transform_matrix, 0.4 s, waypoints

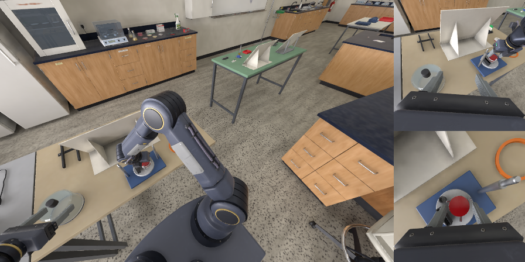R 505 -29 73, 29 -17 -94, -48 -88 0, 62. L 408 287 212, 71 -41 -57, -50 -87 0, 78. Base. Head -37 49. Camera 35 -46 742, 52 -40 -75, -61 -80 0
right matrix: 0.827 -0.480 0.293 0.505 -0.451 -0.877 -0.166 -0.029 0.336 0.005 -0.942 0.073; gripper: 0.062
left matrix: 0.495 -0.499 0.711 0.408 -0.284 -0.866 -0.411 0.287 0.821 0.002 -0.571 0.212; gripper: 0.078
base: 0.000 0.000 0.000
head: -0.652 0.848

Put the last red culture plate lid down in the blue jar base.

right matrix: 0.826 -0.445 0.345 0.477 -0.412 -0.896 -0.167 -0.043 0.384 -0.004 -0.923 0.147; gripper: 0.067
left matrix: 0.495 -0.499 0.711 0.408 -0.284 -0.866 -0.410 0.287 0.821 0.001 -0.571 0.213
head: -0.650 0.848
